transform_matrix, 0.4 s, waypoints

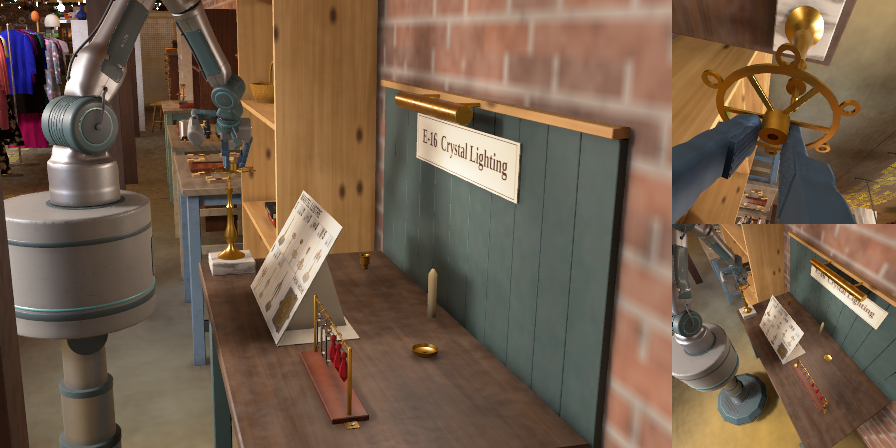R 487 308 315, 17 50 -85, -94 34 2, 23. Base. Camera -263 -1781 681, 45 86 -24, 89 -46 0
matrix: -0.295 -0.941 0.166 0.487 -0.796 0.338 0.503 0.308 -0.529 0.017 -0.848 0.315; gripper: 0.023
base: 0.000 0.000 0.000

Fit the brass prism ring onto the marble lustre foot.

matrix: -0.294 -0.943 0.157 0.478 -0.794 0.332 0.509 0.314 -0.532 0.024 -0.847 0.307; gripper: 0.017
